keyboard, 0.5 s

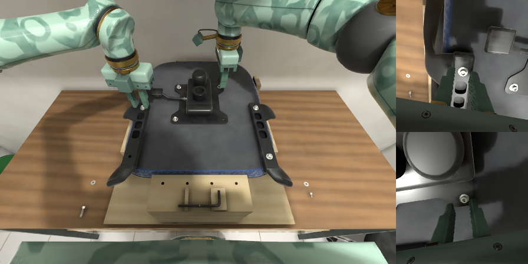R 83 355 469, 0 100 -1, -7 1 100, 23. L -171 346 354, 0 100 -1, 99 0 -12, 23. Base. Head 0 54. Camera 1387, 0 81 58, 100 0 0

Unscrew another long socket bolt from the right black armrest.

R> a3 f18 w3 e2 L> d2 f12 w1 e1
